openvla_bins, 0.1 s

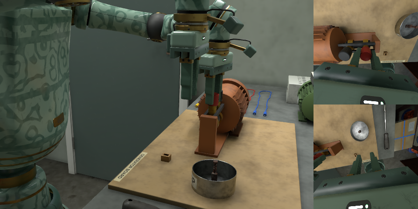R 66 -27 614, 0 96 30, -38 27 -88, 26. L 152 -17 814, -1 96 29, -62 22 -76, 29. Base. Camera 383, 1 -96 -29

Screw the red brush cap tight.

128 128 128 128 128 128 59 128 127 128 127 166 139 0 128 128 128
